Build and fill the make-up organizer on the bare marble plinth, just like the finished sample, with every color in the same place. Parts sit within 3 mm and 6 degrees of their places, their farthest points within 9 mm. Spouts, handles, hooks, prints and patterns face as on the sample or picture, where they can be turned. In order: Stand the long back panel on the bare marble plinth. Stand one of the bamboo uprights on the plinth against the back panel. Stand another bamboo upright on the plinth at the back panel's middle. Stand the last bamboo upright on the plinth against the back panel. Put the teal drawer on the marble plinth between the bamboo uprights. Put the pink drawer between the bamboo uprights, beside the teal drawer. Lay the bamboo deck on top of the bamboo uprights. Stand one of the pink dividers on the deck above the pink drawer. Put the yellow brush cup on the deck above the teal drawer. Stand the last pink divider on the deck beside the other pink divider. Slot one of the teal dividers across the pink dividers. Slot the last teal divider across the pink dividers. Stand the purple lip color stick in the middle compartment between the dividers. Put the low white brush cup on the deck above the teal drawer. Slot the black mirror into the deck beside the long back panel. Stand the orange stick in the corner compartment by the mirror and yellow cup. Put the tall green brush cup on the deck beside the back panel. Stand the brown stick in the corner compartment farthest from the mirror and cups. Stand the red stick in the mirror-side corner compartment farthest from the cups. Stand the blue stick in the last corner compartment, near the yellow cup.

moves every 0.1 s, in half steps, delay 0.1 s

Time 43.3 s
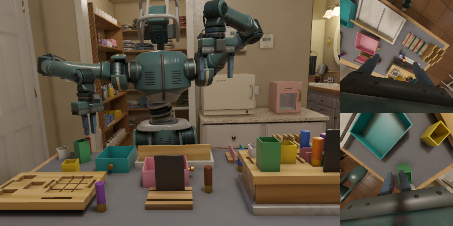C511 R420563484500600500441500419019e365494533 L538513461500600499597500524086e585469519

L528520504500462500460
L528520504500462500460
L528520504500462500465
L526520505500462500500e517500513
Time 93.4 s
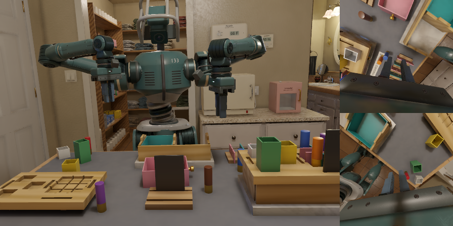C511 R436533491501600500433500426015e370485528 L538544452500600500491500600024e585486511

R488504499 L477516491500536500500
L478516493500536500500
L478516493500538500500e481504489
L477514491498538500500
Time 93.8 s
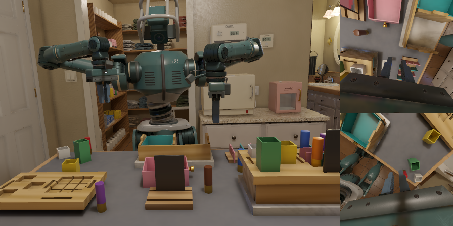C511 R434534491500600499431500427015e369486529 L534548450500600500519500598024e581488508

L475514491498538500500
L476516493500538500500
L478516493500536500500
L477514491500536500500
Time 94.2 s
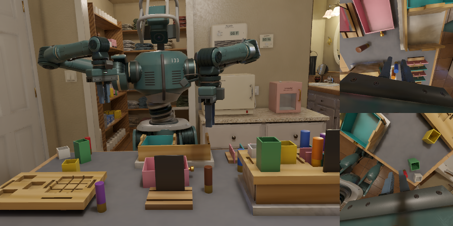C511 R434534491500600499431500427015e369486528 L529551448500600500545500589024e577490506

L477514491500538500500
L478514493500538500500
L478516493500536500500
L475516491500536500500
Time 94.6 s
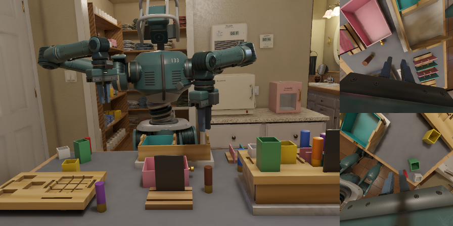C511 R434534491500600499431500427015e369486528 L524554447500600500568500574024e573493504

L475516491500538500500
L477514491500538500500
L478514493500538500500
L478514493500538500500
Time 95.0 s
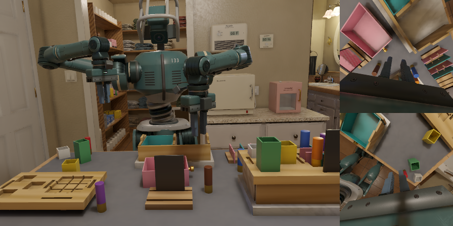C511 R434534491500600499431500427015e369486528 L519557445500600500583500555024e569495502

L477514491500536500500
L477514491498536500500
L475516491498538500500
L475516491500538500500
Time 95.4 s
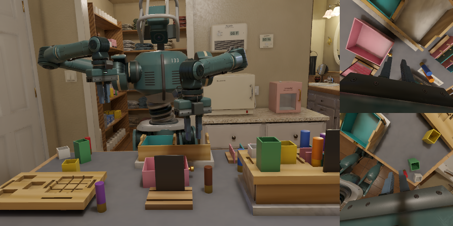C511 R434534491500600499431500427015e369486528 L514560443500600500596500527024e563498500

L477516491500536500500
L480528493500532500500
L484540495500528500500
L490538497500518500500
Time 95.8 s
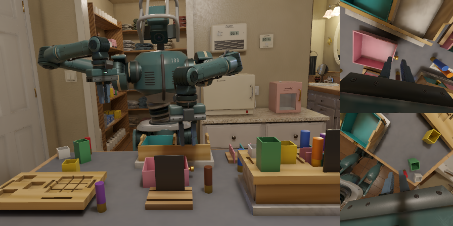C511 R434534491500600499431500427015e369486528 L510565442500600500600500506024e559501499

L496526498
L498512500
hold
hold
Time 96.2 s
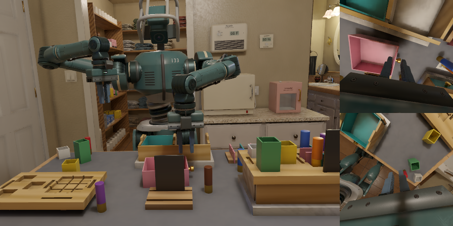C511 R434534491500600499431500427015e369486528 L509569442500600500600500500024e557504499

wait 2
L500512502
L498526504500498500500
L500540504
L500544500
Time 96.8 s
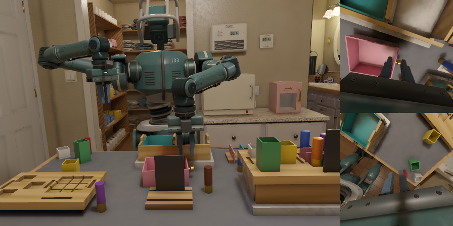C511 R434534491500600499431500427015e369486528 L509574442500600500600500501024e557506499

L500540500
L498530500
L500520500
L500512500
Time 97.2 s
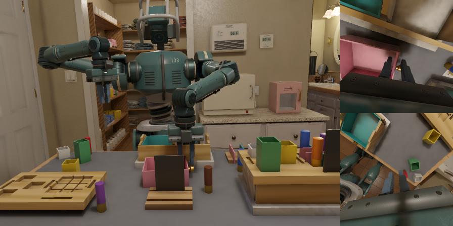C511 R434534491500600499431500427015e369486528 L509581442500600500600500501024e556510499

hold
hold
L500500500500500500476
hold
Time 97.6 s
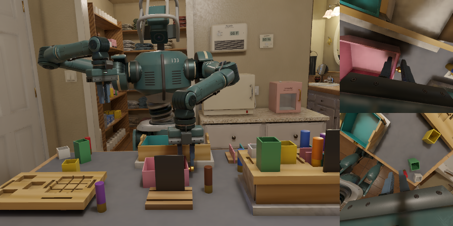C511 R434534491500600499431500427015e369486528 L509582442500600500600500501022e556510499

hold
hold
hold
hold
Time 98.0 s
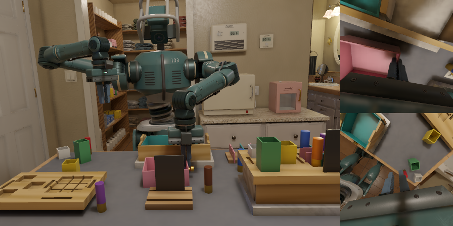C511 R434534491500600499431500427015e369486528 L509582442500600500600500501002e556510499

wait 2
L500470502
L500440504500496500500e514460499
L501410512500488500500e522442505
L501398524500482500500e531438508
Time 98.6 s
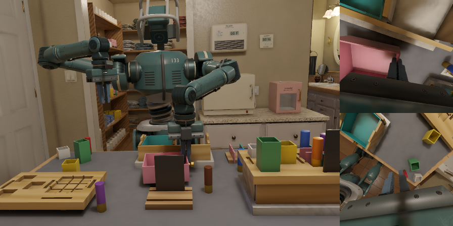C511 R434534491500600499431500427015e369486528 L509574443500600500600500503002e558504499

L502402536500474502500e539440512
L502418544500466502500
L503444550502462500500
L503466550500460500500
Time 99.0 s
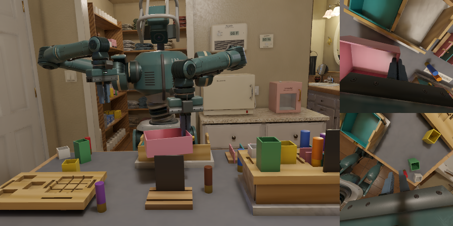C511 R434534491500600500431500427015e369486528 L509555451500600499597500524002e566492502

L503484550500460502500
L503492548500462502500
L503496548502462500500
L501498548502462500500
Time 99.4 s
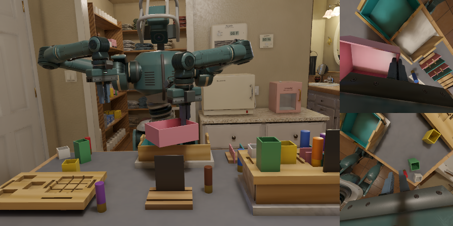C511 R434534491500600500431500427015e369486528 L510552460500600499588501547002e571490504

L501496548500460500500
L503496548500460500500
L505496550500462502500
L503496550500462502500
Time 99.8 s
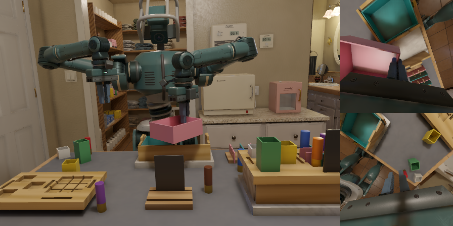C511 R434534491500600499431500427015e369486528 L511551472500600500568500573002e578487507

L503496548500462500500
L501498548500460500500e515480513
L503496548500460500500
L503496548500462500500
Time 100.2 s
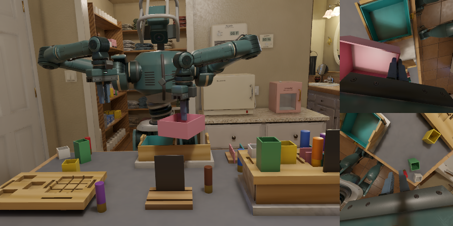C511 R434534491500600500431500427015e369486528 L511551482499600500545500589002e581483510

L503496548500462500500
L503500548500462500500
L502512544500464500500
L502524538500470500500
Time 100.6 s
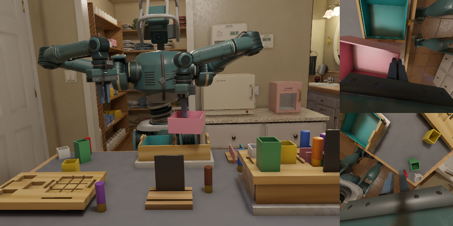C511 R434534491500600499431500427015e369486528 L512551492499600500519500598002e584481512

L501528524500482500500
L501524510
L500512502498498500500
hold
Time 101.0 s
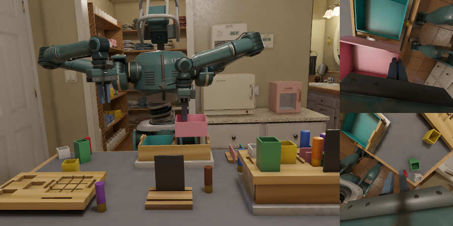C511 R434534491500600500431500427015e369486528 L512556496499600500508500600002e584483511

hold
hold
L500500498
hold
hold
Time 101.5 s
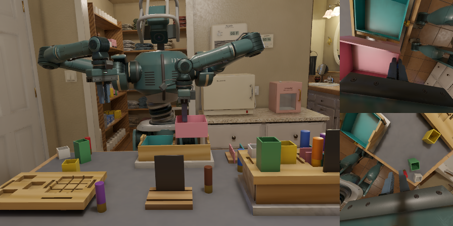C511 R434534491500600499431500427015e369486528 L512556496499600499507501600002e584483511

hold
L498500500
L496504502
L496514500
L498522500
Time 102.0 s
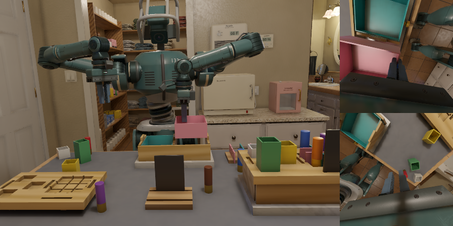C511 R434534491500600499431500427015e369486528 L511557496499600499507501600002e583483511

L500528500
L500532500
L500540500e494514492
L500546500e491516490
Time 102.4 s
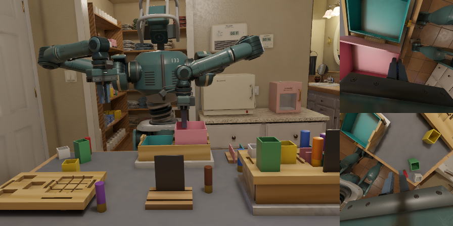C511 R434534491500600499431500427015e369486528 L511563496499600500507501600002e583486510

L500546498
L500544496
L500536496
L500526500
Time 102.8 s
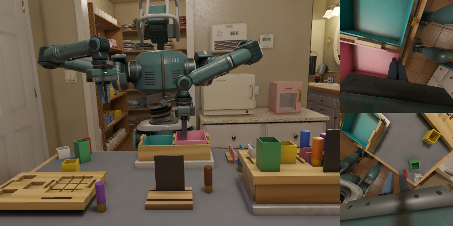C511 R434534491500600499431500427015e369486528 L511574496499600500507500600002e581491507

L500516500
L500510500
L500506498
hold
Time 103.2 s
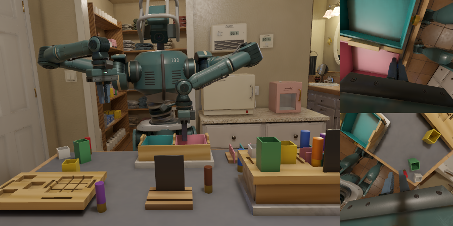C511 R434534491500600499431500427015e369486528 L511576496499600499507501600002e581493507

hold
L500504500500500500513
hold
hold
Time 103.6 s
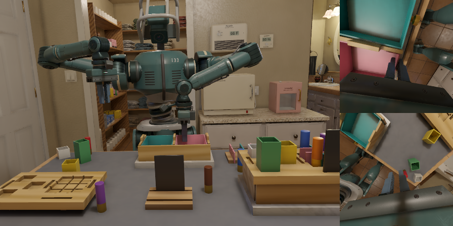C511 R434534491500600499431500427015e369486528 L511577496499600500507501600013e580493507

hold
hold
hold
L500478500
L500456500
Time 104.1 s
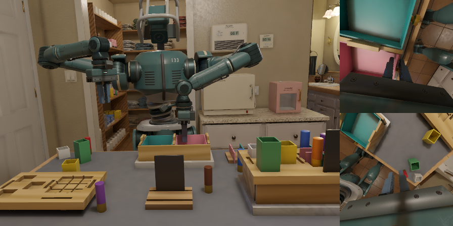C511 R434534491500600500431500427015e369486528 L511575496499600499507501600015e581492507

L500436500
L500430500
L500438500
L500456500e501472510
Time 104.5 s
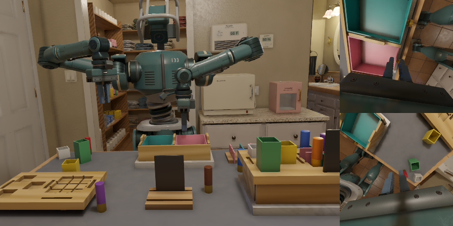C511 R434534491500600499431500427015e369486528 L511562496499600499507501600015e583486510

L500476500
hold
hold
hold
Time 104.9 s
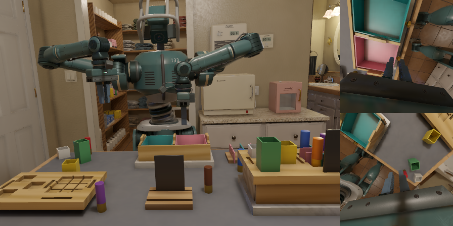C511 R434534491500600499431500427015e369486528 L511559496499600499507501600015e583483510

B500500505
B500499518
B500499536
B499498552
B499498561
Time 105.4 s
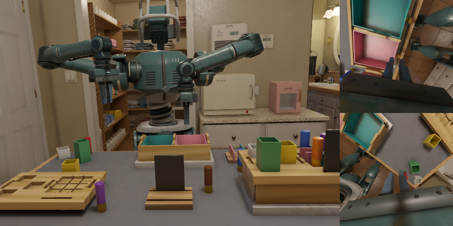C511 R440534487500600499437500423015e375486518 L517559498500600499500501600015e589483519

B499497563
B500498556
B500498543
B500499524
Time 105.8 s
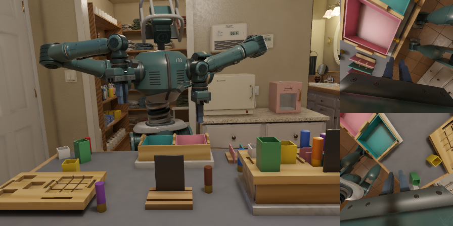C511 R455534481500600500450500414015e384486503 L529559503500600499485501599015e596483534

hold
hold
hold
hold
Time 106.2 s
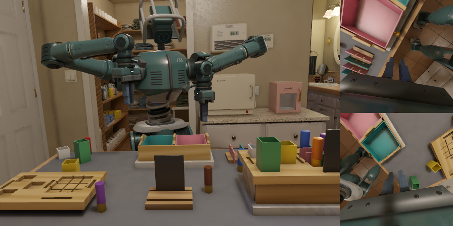C511 R459534480500600500453500412015e387486499 L532559505500600499480501598015e597483538

hold
R482512478500510500530 L512502490500490500507
R465524455500522500500 L525504481500478500500
R450532436500532500500 L535506471500468500500
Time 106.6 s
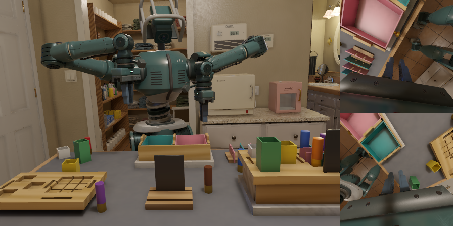C511 R458535478500600499451499413015e386486499 L533559504500600499478501598016e598483538

R446534427500536500500 L540508468500464500500
R443538424500538500500 L542508466500464500500
R443540424500538500500 L542506466500464500500
R442538426500538500500 L542506466500462500500
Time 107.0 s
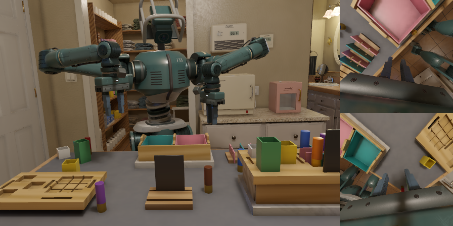C511 R447542464500600500431500428045e382492501 L541560498500600499455500589022e601485540

R442538426500538500500e500508498 L542508466500462500500
R443538424498538500500e503504497 L543508464500462500500
R443538422498538500500 L543506464500464500500
R443538424500538500500 L542506466500464498500
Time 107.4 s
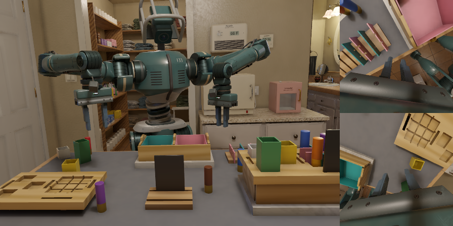C511 R433551446500600500412500453045e382495501 L551562489499600499430500571022e603487542

R443538424500538500500 L540506466500462498500
R443540424500538500500 L540508466500462500500e498500498
R443540424500538500500 L542508466500464500500
R445538425498538500500 L542506466500464500500
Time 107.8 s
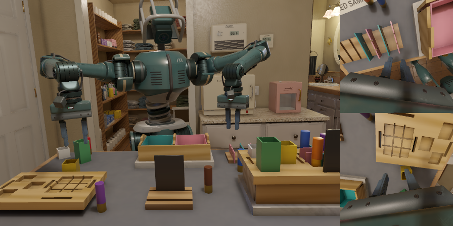C511 R422559432500600501403500476045e386496497 L559563483500600500415500552022e603488541

R446540427498536500500 L542508466500462500500
R454548437500530500500 L540508466500462500500
R466554450500524502500 L540510466500464500500
R482544471498514502500 L537522469498468498500
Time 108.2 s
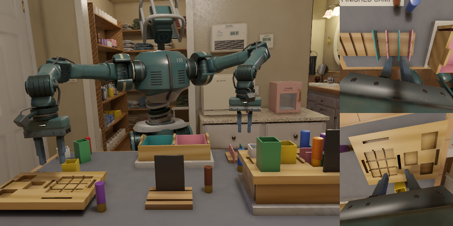C511 R411568418500600501400500501045e395501490 L568565476499600500404499527022e602490540

R494528489498506500500 L530534474498474498500
R500512498 L518532485500484500500
L508524493
L502512498
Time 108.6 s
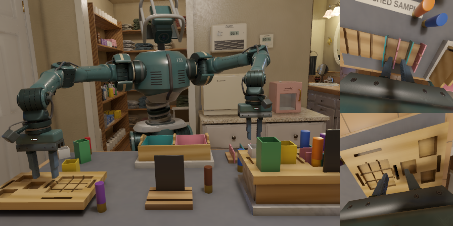C511 R408574414500600500400500508045e399504487 L574570471500600500400500508022e601494538

R500500500
hold
hold
hold
R498512500500500502500
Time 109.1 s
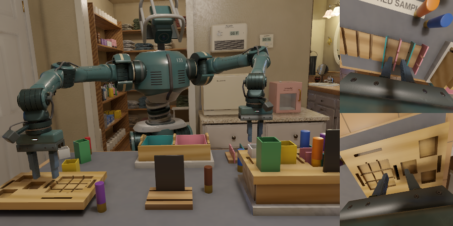C511 R408574414500600500400500508045e399504487 L574572470500600500400500508022e601495538

R498524502
R498530502502500502500
R498524500
R500518500
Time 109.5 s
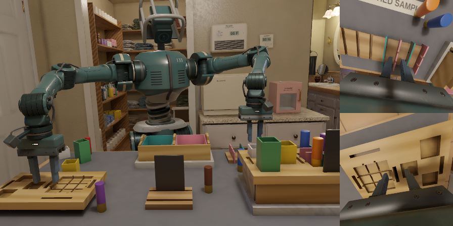C511 R408579414499600501400499508045e400507486 L574572470500600500400500508022e601494538

R502512500
R502508500
R500506500
hold
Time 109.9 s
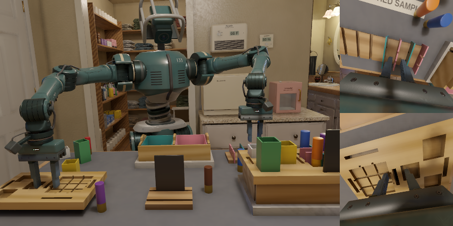C511 R408581414499600500400499508045e400508486 L574572470500600500400500508022e601494538

R500502500
R500500500500500500460
R500500500500500500460
R500500500500500500461
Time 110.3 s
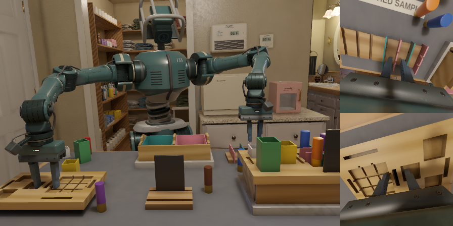C511 R408582414499600500400499508039e400508486 L574572470500600500400500508022e601494538

hold
hold
hold
R498472500
R498440500
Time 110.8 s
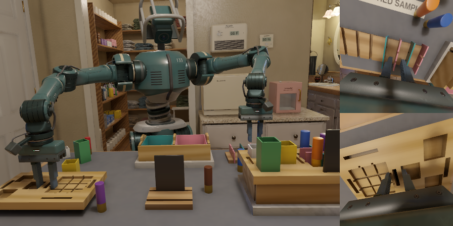C511 R408582414499600501400498508030e400507486 L574572470500600500400500508022e601495538

R502406500
R509390506
R528398520
R551420538e473458523
